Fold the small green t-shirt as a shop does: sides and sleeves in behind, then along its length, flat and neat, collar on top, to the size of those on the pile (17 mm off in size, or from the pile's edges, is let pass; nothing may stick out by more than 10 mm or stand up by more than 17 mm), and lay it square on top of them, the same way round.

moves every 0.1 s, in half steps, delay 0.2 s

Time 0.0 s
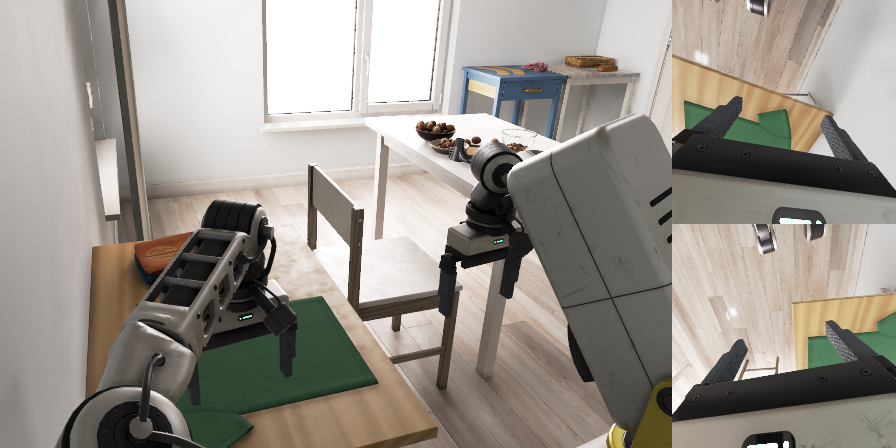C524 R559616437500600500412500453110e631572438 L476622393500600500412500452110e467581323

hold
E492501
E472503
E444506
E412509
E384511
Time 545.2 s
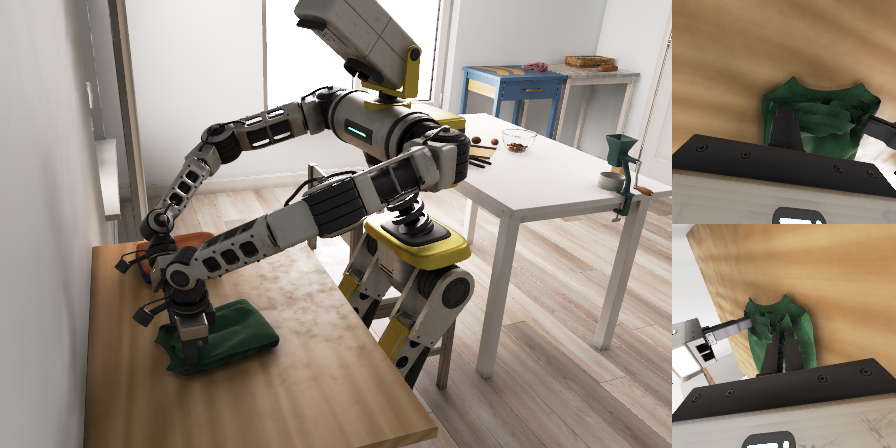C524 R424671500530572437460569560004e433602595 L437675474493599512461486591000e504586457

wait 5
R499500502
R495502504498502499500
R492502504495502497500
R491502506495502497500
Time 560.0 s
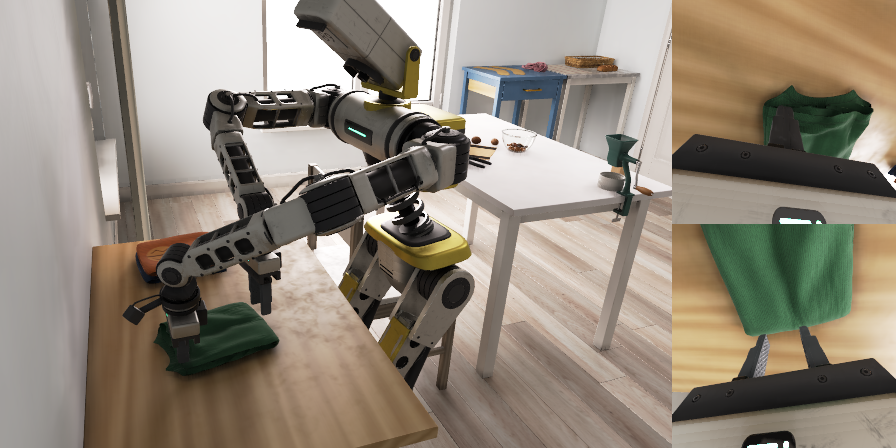C524 R465663507504600493448508585043e438575571 L434672471493599512461486591000e502585458

R451494532492500497504 L502484501500500500511
R440496532492500497500 L503486499502498501500
R435496528492500497505 L506486499503494502521
R435498521492500497500 L506488499503494502500
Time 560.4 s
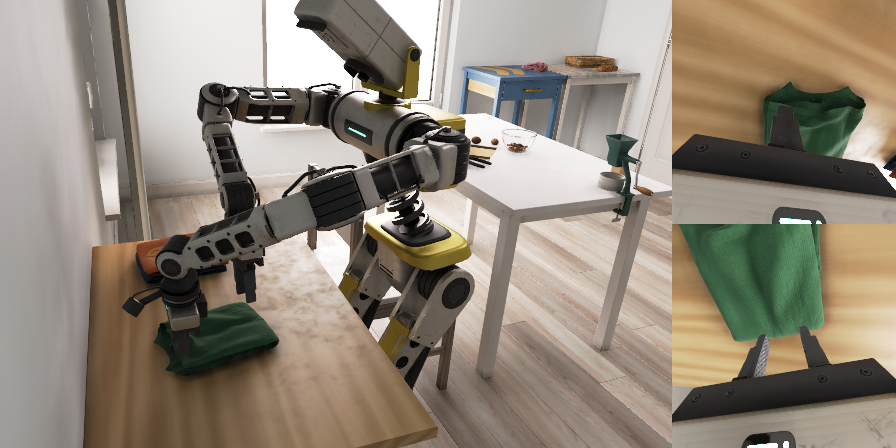C524 R455662514506599487449515585047e433574584 L435668471493599512461486591011e504582457

R437498511492500497500 L507488497503494502511
R441500498495500497500 L509490497503494502500
R446502487497500498500e499512502 L509492497503494502509
R450504481e502508489 L508494498503494502500
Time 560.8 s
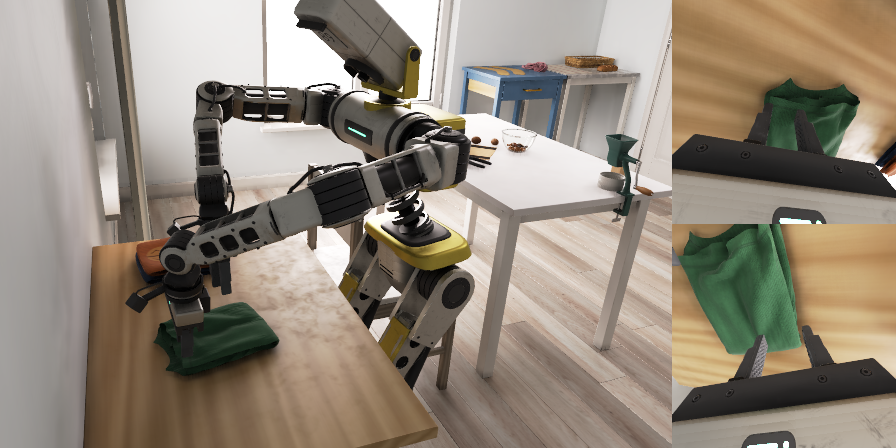C524 R441661517509598481449521584050e430577593 L436665471490599514457483589032e507580454

R454504476499500502503 L507498500502494501505
R457506474 L506500499503496499500
R460508470501500503500 L506500499503496499505
R463510470 L506502499502494501500
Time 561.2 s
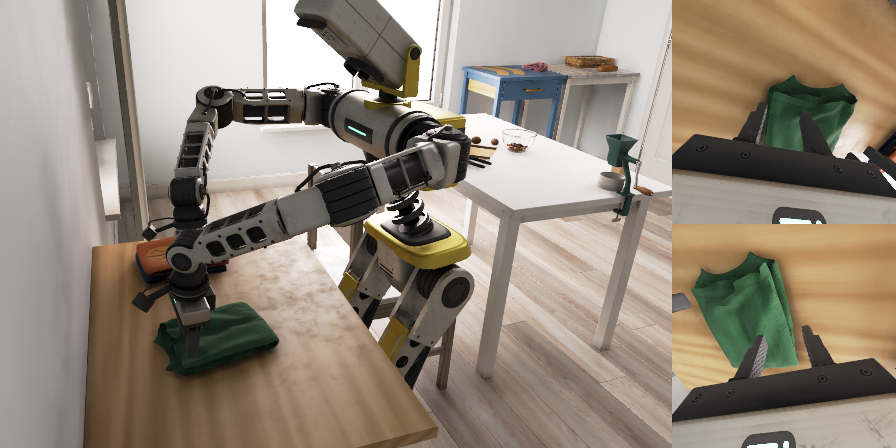C524 R430662513509598480449522583053e431580589 L438664471489598515454481587046e509579452

R466508468 L503502499502496501503
R472508466 L502502501503498499500
R479508471 L502502501501498498500
R488504482 L502502501500498500500
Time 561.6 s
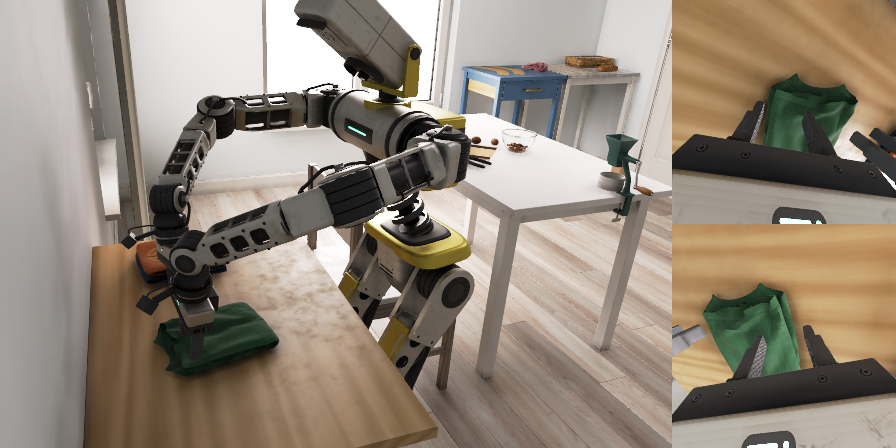C524 R422664506508598480449521583053e434584581 L439664471488598517451479585054e510579451

hold
L500500500
hold
R500502500502500501500
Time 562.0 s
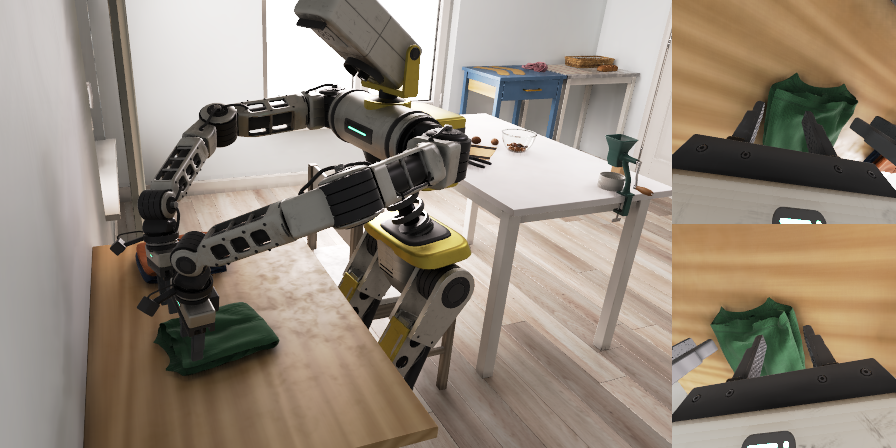C524 R420664503508598480449521583053e435586579 L439665471488598517450479584054e510579451

R498506499 L500506500498500499500
R499512497503500499500 L499512502
R501516496504500501500 L497516501498500496500
R503518495506500502500 L498518499496500495500
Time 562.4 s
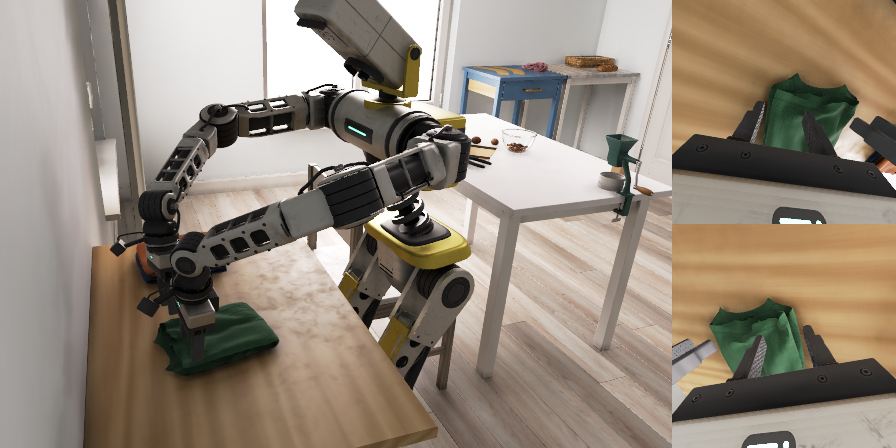C524 R420666503508598482449520584053e435587577 L439666471488598516450480584054e509580452

R502522497507500500500 L499520502495500497500
R499524497506500499500 L499522502495500497500
R499522497504500501500 L498524499
R500522500 L500524500498500499500
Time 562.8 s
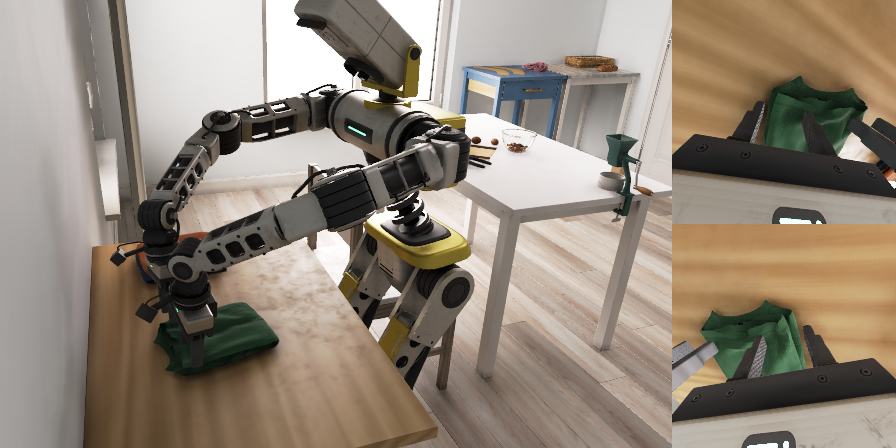C524 R420671502508599486449516584053e438590573 L438670471491599513449484585054e506582454

R500522500 L500520500
R500520500 L500520500
R500516500 L500516500
R500514500500500500496 L499512502500500500494
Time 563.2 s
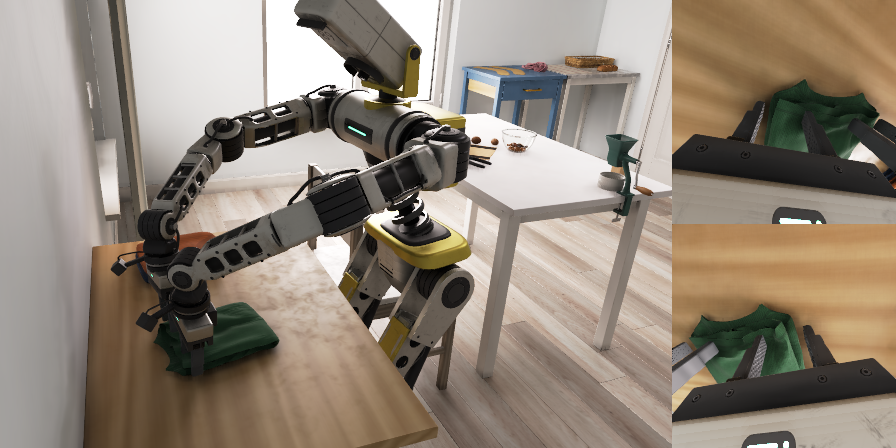C524 R420675502508599487449515585053e440593571 L438675471492599512449485585054e505585456

R502508497498500499500 L498508503502500501500
R504502493497500498493 L496504507504500501495
R504502493495500497500 L496500507506500502500
R502502494495500497493 L497500505505500503493
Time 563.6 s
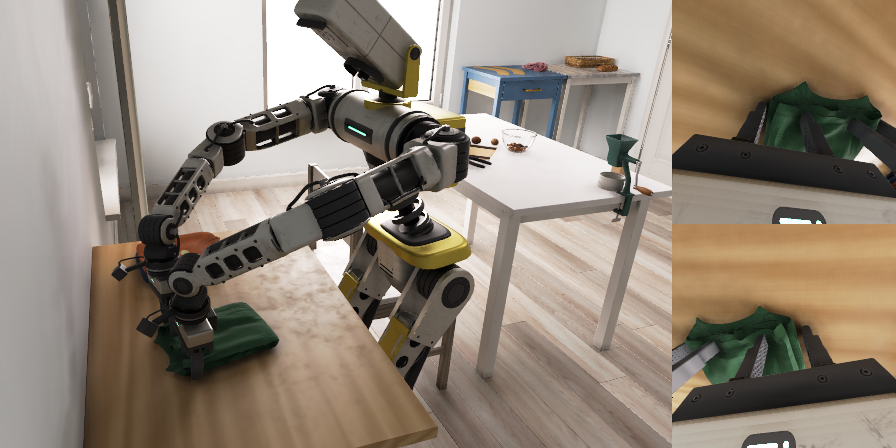C524 R421677501508599486449516584043e440595571 L438677472492599514449484585043e505587456

R502500494495500497500 L497500505505500503500
R503502495495500497495 L497500505505500503494
R504502493493500496500 L497500505507500504500
R504500493492500494494 L497502505508500506494
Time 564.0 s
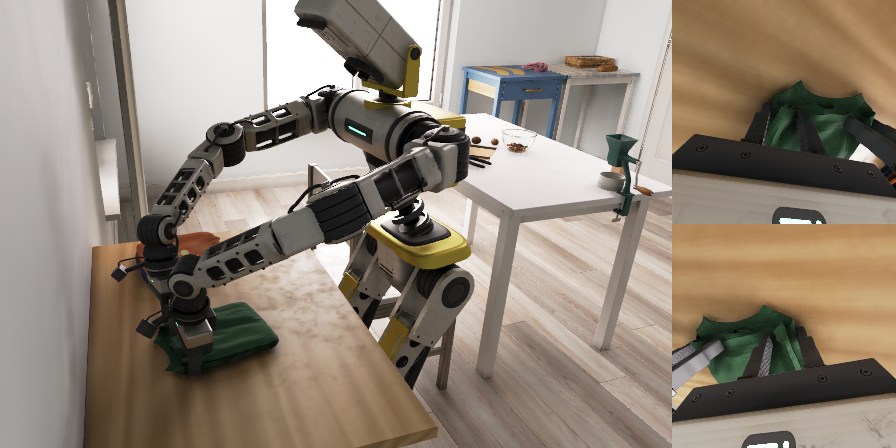C524 R421677500511598482449521584031e440595571 L437677473489598518450479584030e506588455

R504500493491500496500 L497502505508500506500
R503502495491500496494 L497500505510500507495
R502500497492500494500 L497500505510500507500
R502502497492500494500 L498500503508500503500
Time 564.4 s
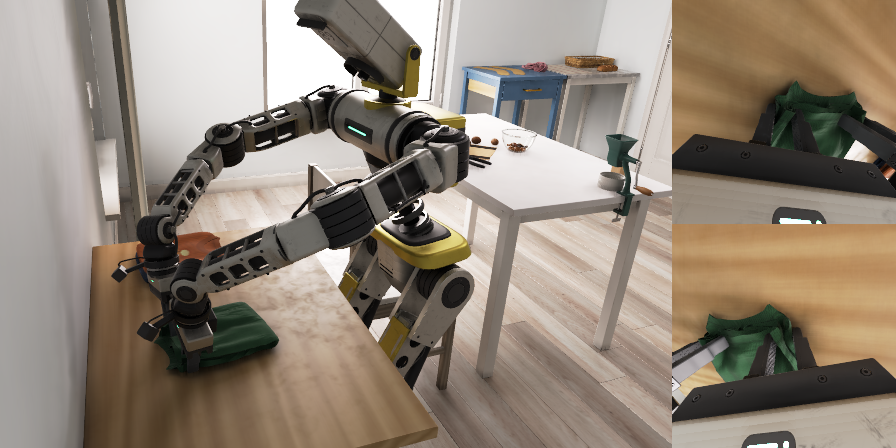C524 R422677498514596475450529582019e439597574 L436677474485596525451471582020e508590454

hold
L499500502502500501500
L500502500
hold
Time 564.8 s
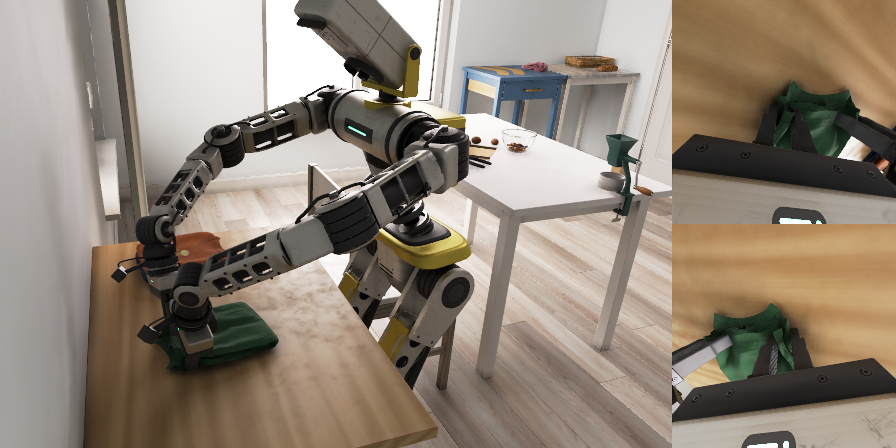C524 R422677498517594472451533581019e438598575 L436676475483594528452467581020e509591453

hold
L500500500
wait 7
R500500500490500493500 L500500500510500507500
R501498498482500488500 L499498502519500511500
R500498500477500487500 L500496500523500513500
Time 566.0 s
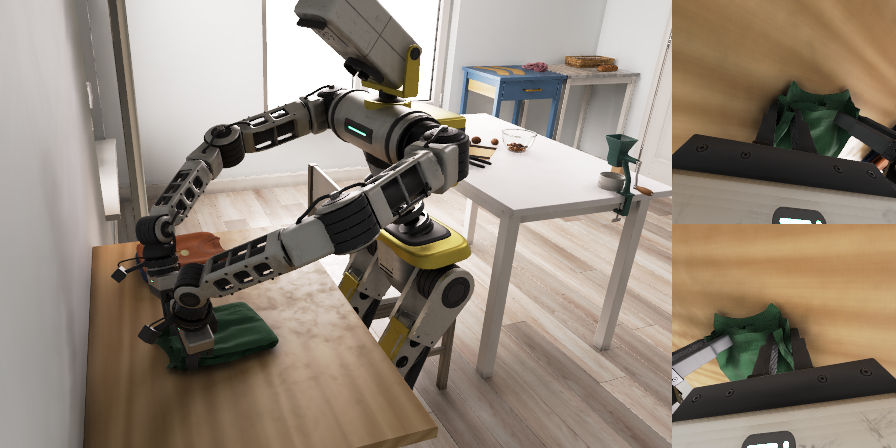C524 R422677498519593469452536580019e438598577 L436676475481593531452464580020e510592452

R501498498476500486500 L499496502524500514500
R501498498477500484500 L499498502524500514500
R501498498477500484500 L500498500524500514500
R501498498476500486500 L500496500523500516500
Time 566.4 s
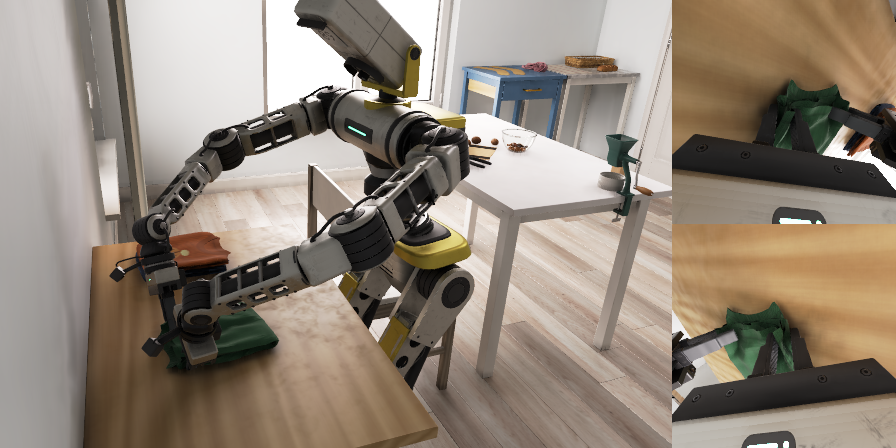C524 R422676498528584453457554572019e437603584 L436676475472584547457446572019e516598450

R499498497476500486500 L500496500522500515500
R499498497476500486500 L500496500523500513500
R500498500479500488500 L498496499523500513500
R500498500487500491500 L500498500513500509500
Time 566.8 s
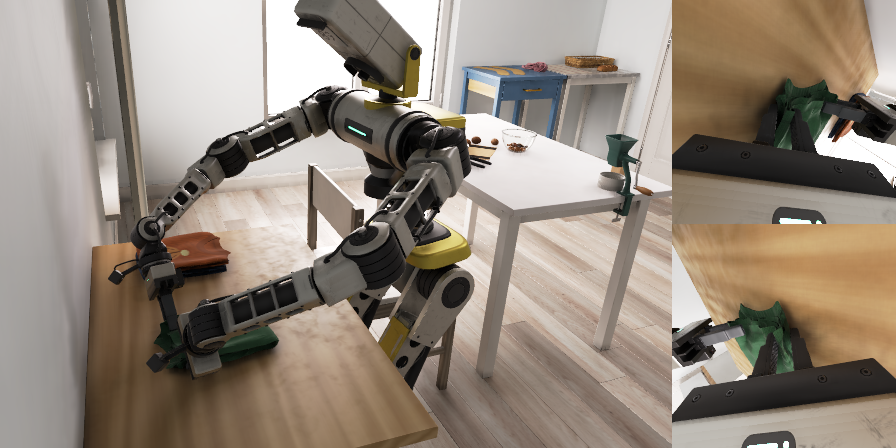C524 R422675498537570439464571560019e438610588 L436675475464571560464429561019e521605449

R501500498495500497500
L500500500
hold
hold
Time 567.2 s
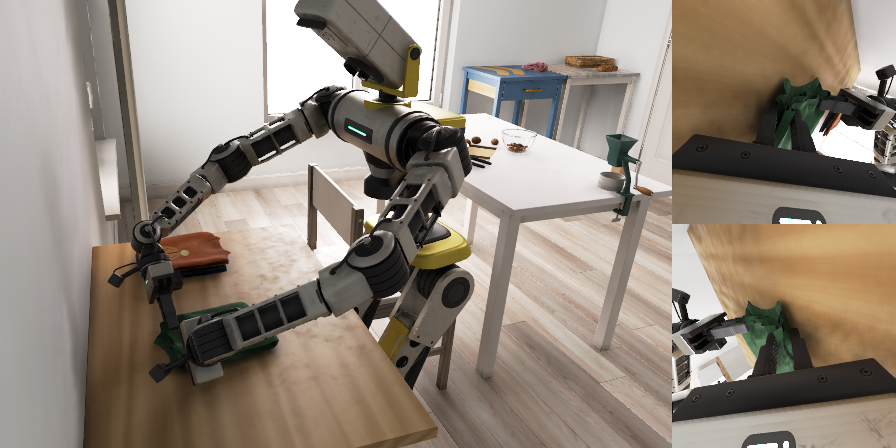C524 R422675498539565435466576556019e439612589 L436674475461566564467425557019e522607450

hold
R500500500500500500496 L500500500500500500495
R500502500 L500502500
hold
hold
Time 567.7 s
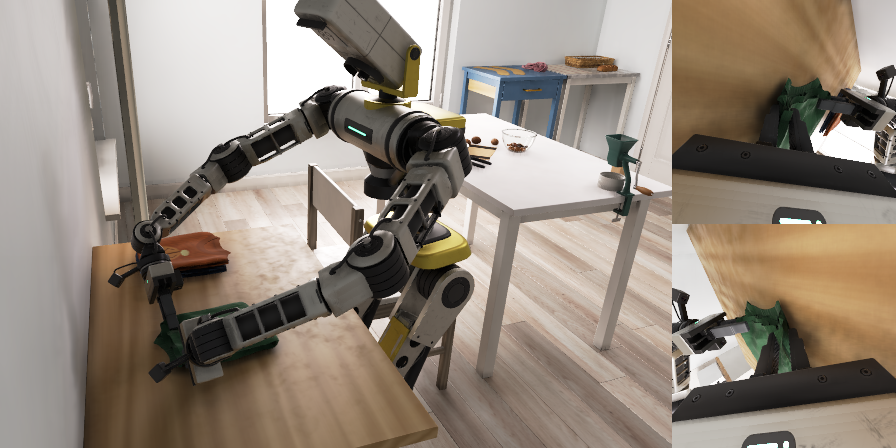C524 R422675498539565435466576556015e439612589 L436674475461566564467425557015e522607450

R500500500500500500495 L500500500501500498496
L500502500
R499502502500500500497 L501502498500500500496
R499504502 L501502498
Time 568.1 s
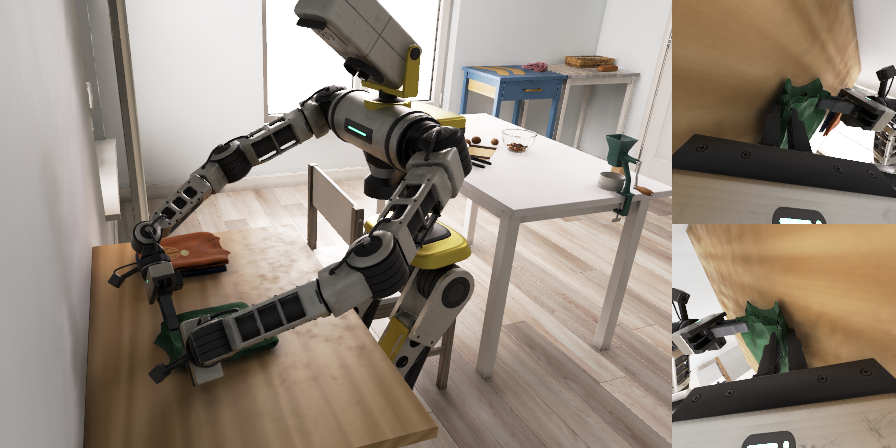C524 R422675498539565435466576556011e439612589 L436675475461566565466425556011e521607450

L501504498
R499502502 L501504498
R499502502
hold
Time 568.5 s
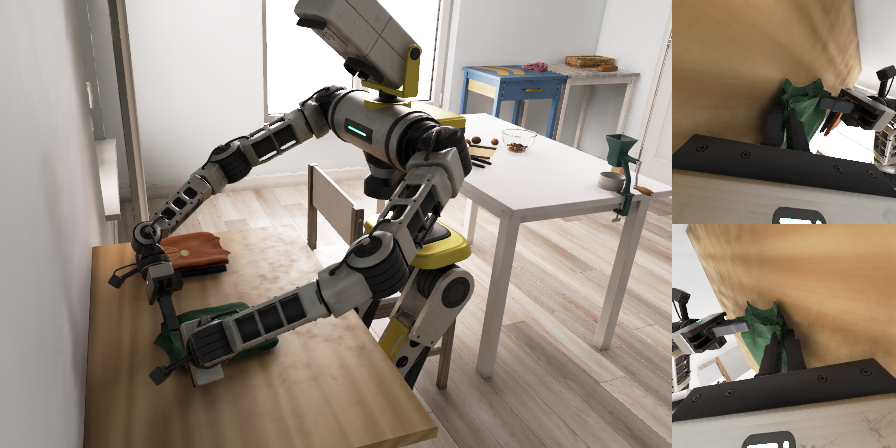C524 R422675498539565435466576556008e439612589 L436675475461566565466425556008e521608450

hold
R500502500
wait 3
R502494501498498503500 L502494501499502504500
R503488502496494507500 L503488502497506508500
R505482503493492507500 L503484502496508509500
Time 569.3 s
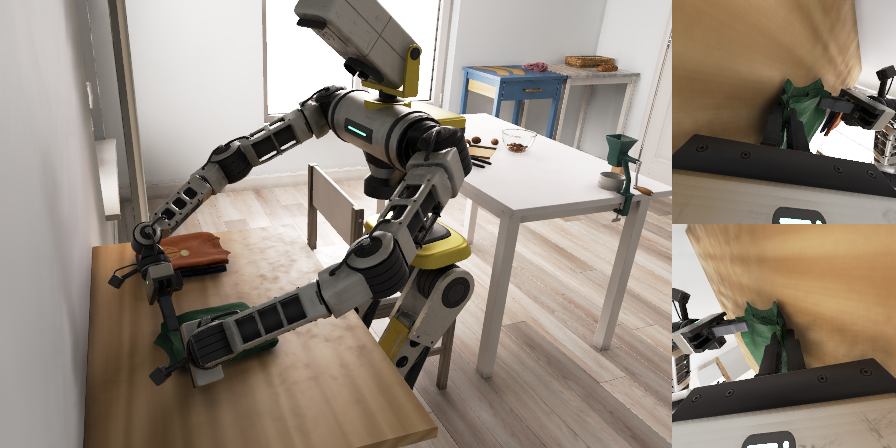C524 R422675498539565435466576556008e439612589 L436675474461566565467424556008e522608450

R505480503492490509500 L503480502497510512500
R505478503490488510500 L505476503497512512500
R505476503490488510500 L507476504497512512500
R505478503490490508500 L507478504495510514500
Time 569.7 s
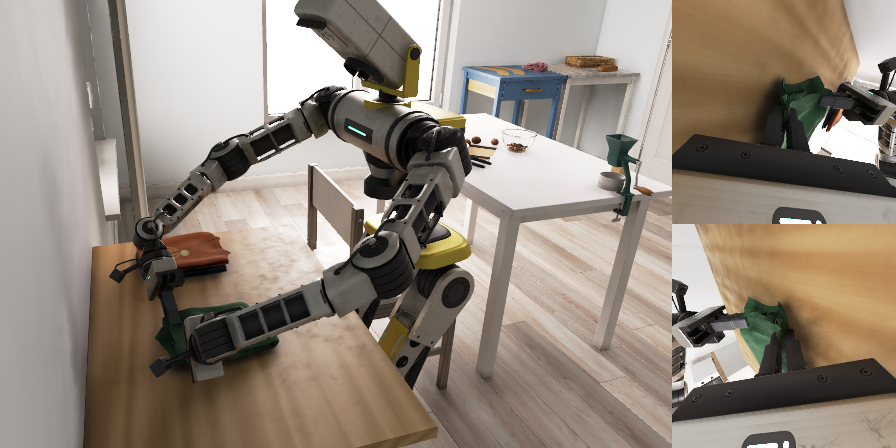C524 R423672499539564434458576549008e437611593 L437671475460564565477424560008e525606448

R505478503490490508500 L506480502495510514500
R505482503492490509500 L506482502498510511500
R504486501493492507500 L503486502499508509500
R502492501 L502492501
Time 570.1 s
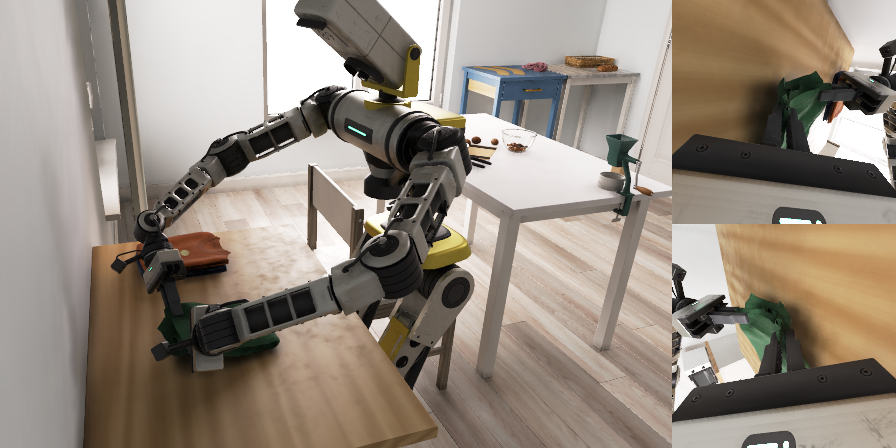C524 R425667500540562433449576539008e436610597 L438667476459562567489424564008e528605446

hold
hold
hold
hold
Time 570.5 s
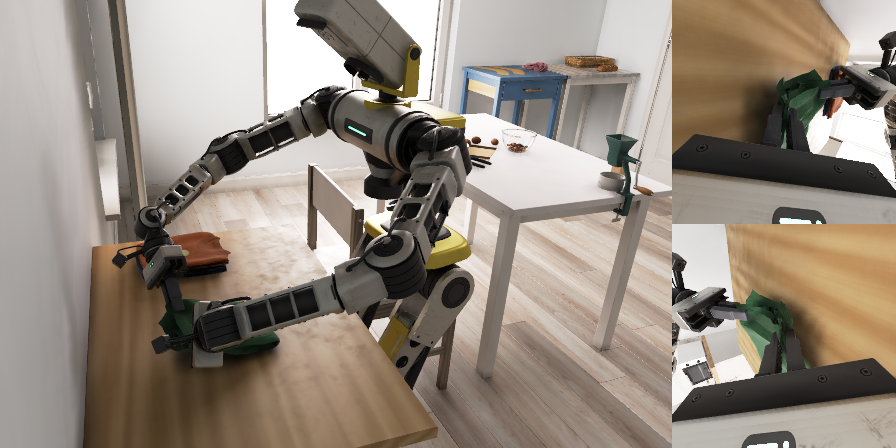C524 R425665500541561432446576536008e436610598 L439665476459561567493424565008e528605446

hold
R504492501497496505500 L505494503498504506500
R509486504493492507500 L509486504498508511500
R513482506490492510500 L512482503497510512500
R513482506490492510500 L511482505495512514500
R513482506490490510500 L513480506494512515500
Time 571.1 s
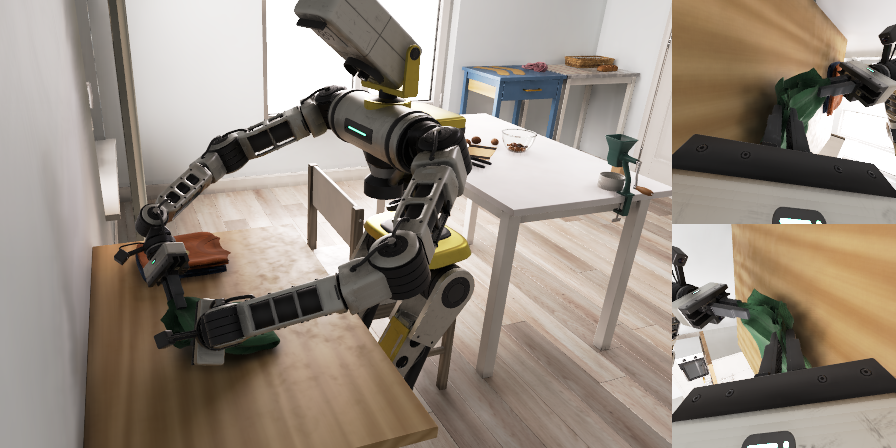C524 R427663500540560431441575531008e435610600 L441663476459560568501425566008e531604444

R513480506488490511500 L513478506496512517500
R514478507487490513500 L513478506496514517500
R513476509487488513500 L514476507496514517500e518490491
R513474509487488513500 L514474507495514518500e517486490
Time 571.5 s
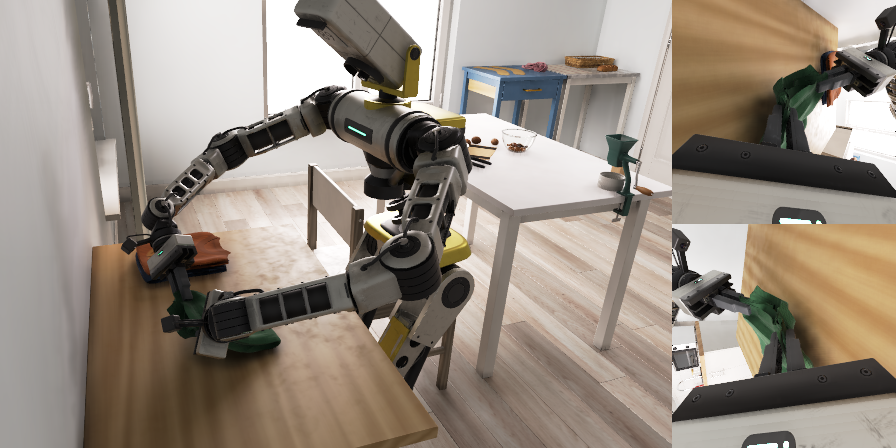C524 R430658502540558429432571520008e435609606 L443658478458558570516429568008e535603443

R515474510485488514500 L514472507494516520500e520492492
R515472510485488514500 L513472509495516521500
R515472510485488514500 L515472510495516521500
R513470509484486516500 L515470510495516521500
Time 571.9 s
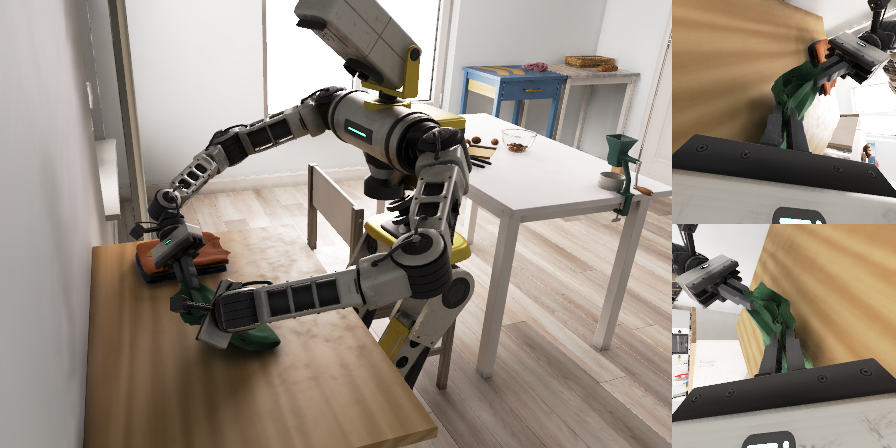C524 R433653504541554427424565506008e434609611 L446652480458554573534435568008e539602441

R515468510484486516500 L514468507493516522500
R514464512483488518500 L515466510493514524500
R515462513482490519500e499488530 L515462513495510525500
R517460514480490518500 L517458514495510525500
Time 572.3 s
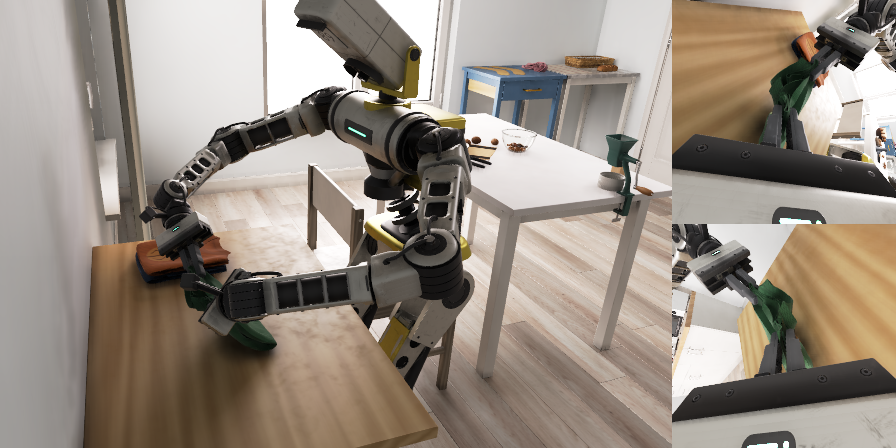C524 R436645506541550424416554491008e434608616 L449645482457550575552446566008e543601440

R514456515480490518500 L515456513494510527500
R513456516481490521500 L514456515494510527500
R513456516481490521500 L513458516494510527500
R510460517479490520500 L510458517493510529500
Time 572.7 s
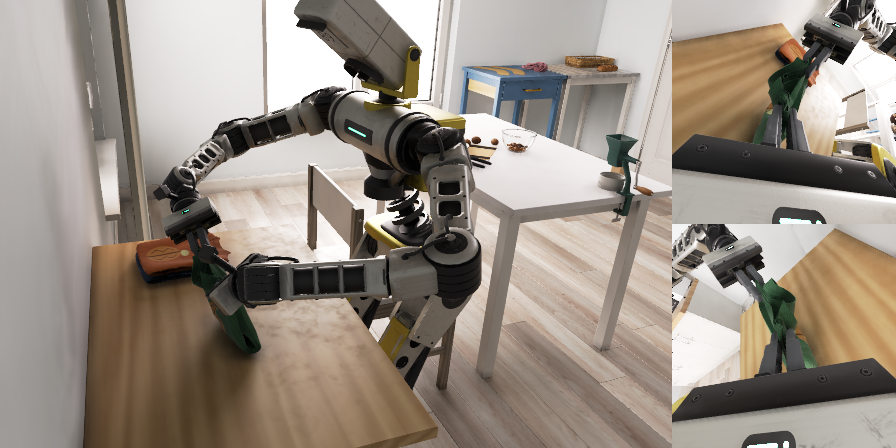C524 R439636509540545420410538477008e435606623 L453636485453545576567462564008e550599438

R508462517479490520500 L509462516493510529500
R502468518482492519500 L503468517493510524500
R495472518484494516500 L495472518494508520500
R487474523489496512500 L486474524495506514500
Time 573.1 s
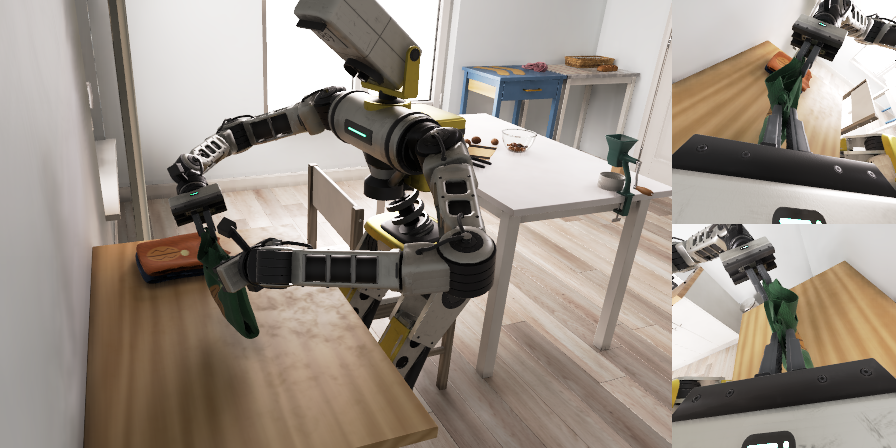C524 R441628513539539416408520467008e436606629 L455627489450539577577480560008e554599438

R480476530494500508500 L481474528496504509500
R473476537497502505500 L474476535497502508500
R468478541497502505500 L466478542498502506500e462496503
R460480545497502508500 L460480545498502506500e453492505
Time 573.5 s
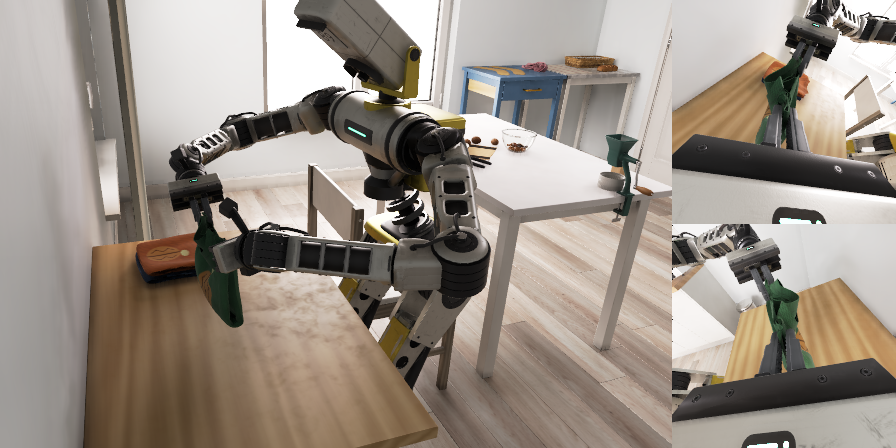C524 R437622519536537414407511465008e438605635 L450622495449537578581489558008e549599438

R456482547497502508500 L457480546496502507500e449494507
R455484549496502507500 L455484549496502507500
R454486551497502505500 L454486551496502507500
R454488551497502505500 L455488549497502508500
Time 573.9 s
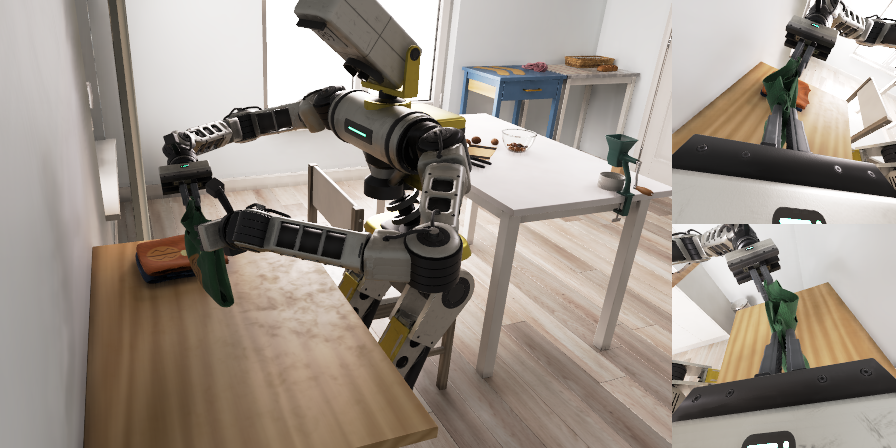C524 R428618530533536413406505467008e441602643 L441618506449536578582494557008e538598440

R456492547497502508500 L457492546497502508500
R458496544498504506500 L459496542497500505500
R460498541498504503500 L460498541498500503500
R461500539498502503500 L461500539498500503500
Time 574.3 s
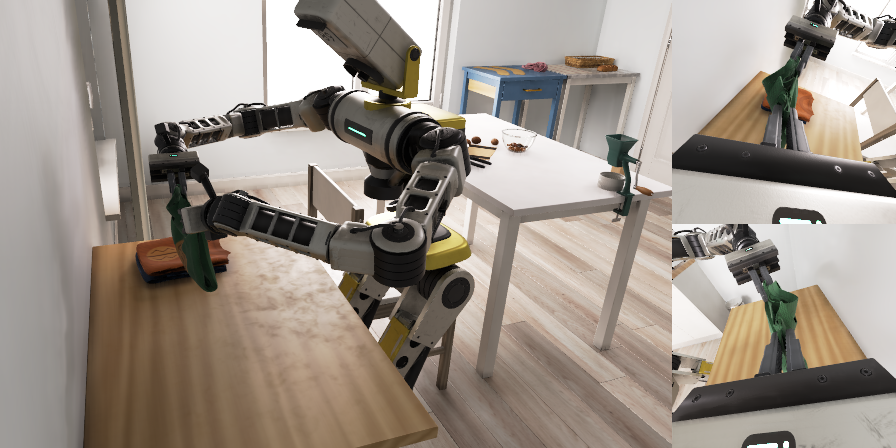C524 R418616540529536411405501469008e443600648 L431616516448536578583499556008e526598444

R461502539501502503500 L463500537
R463500537 L463500537
R463500537499502502500 L464500536499498502500
R461500536499504502500 L464500536
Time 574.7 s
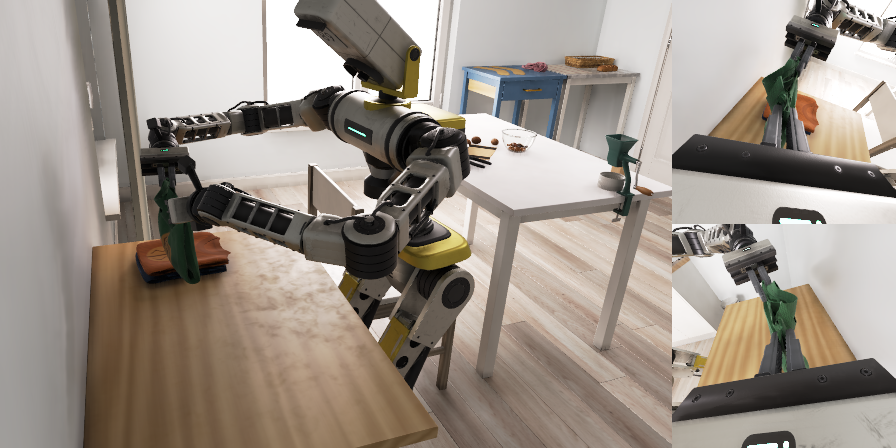C524 R409616549527536411405499470008e444599650 L423616525448536577583501556008e516598450

R464502536501504503500 L464500536499498502500
R463500533e499490502 L463502533
R463500533499502502500 L464500531498500503500
R465502534499502502500 L464500531
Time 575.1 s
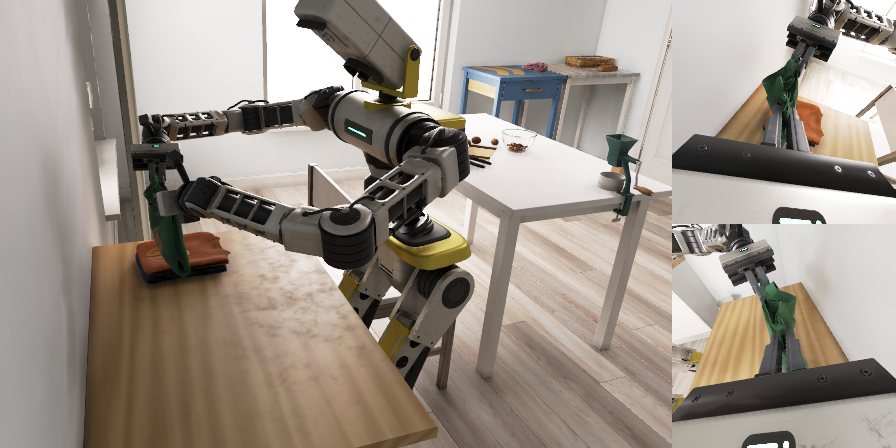C524 R401616557525536410404497473008e444598650 L414616533446536576582502557008e507597456

R466502532501504503500 L466502532499498502500
R465502530 L467502531
R467502528499502502500 L469502527
R469504527499502502500 L468502526499500502500
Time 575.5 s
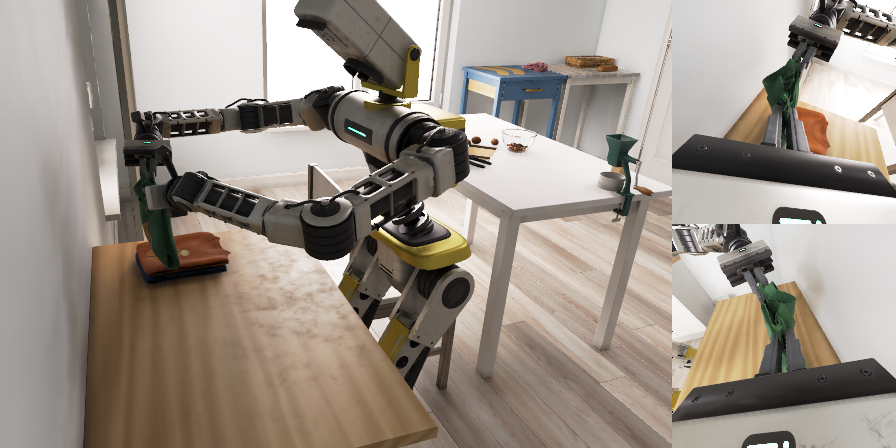C524 R393617564522536409403496475008e444598650 L407616540445536576582504557008e500597464

R469504527 L469502527
R469502527502502501500 L470502526499498502500
R472502524501502503500 L472504524499498502500
R473504523499502502500 L473504523
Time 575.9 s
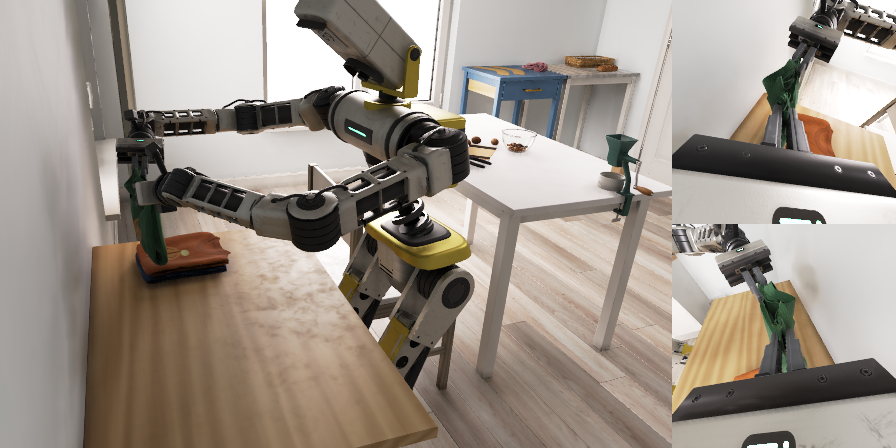C524 R386617570521536409403495476008e442598647 L400617546445536576582505557008e494598472

R473504523 L474502521499500502500
R475502519500502500500 L475502519
R478502519 L478504519499498502500
R478504519501502503500 L479504517
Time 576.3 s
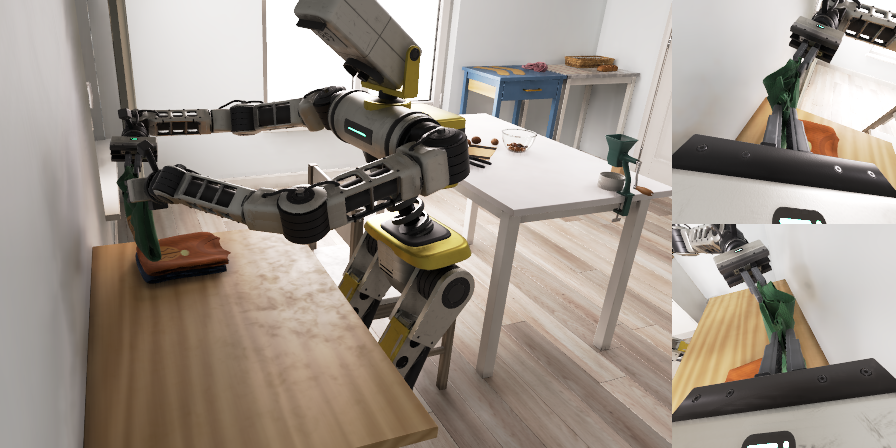C524 R380618575519536409403494477008e440598643 L394618551445536575582506557008e490598480

R480504515 L481502514
R489502509500502500500 L490500508
L496500502
L500500500
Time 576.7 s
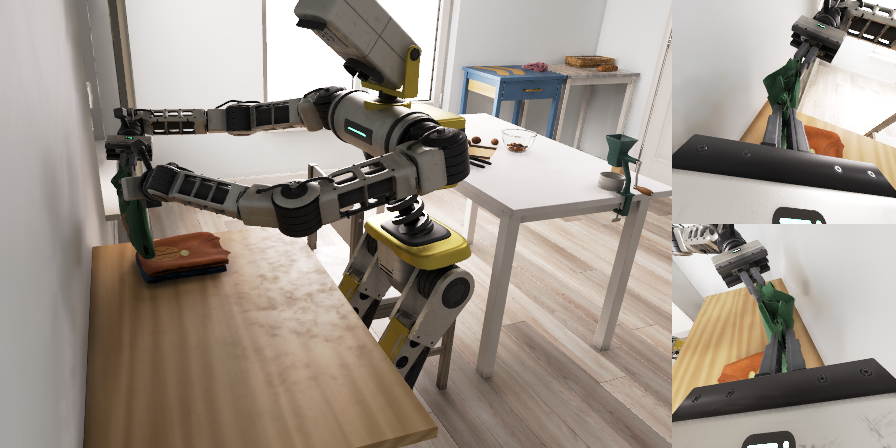C524 R377619578518536408403494478008e438597640 L390618554444536575581506558008e488598485

hold
hold
E497499
E479495
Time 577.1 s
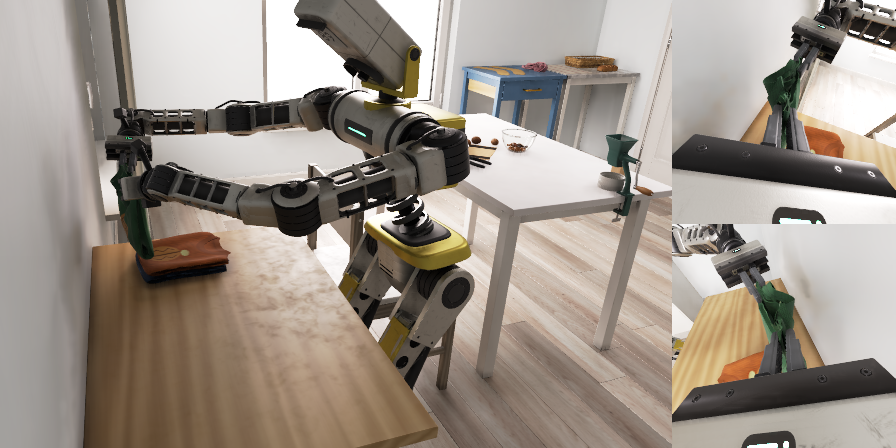C524 R377619578518536408403494478008e438598640 L390618554444536575581506558008e488598485

E449489
E417482
E395477
E392476
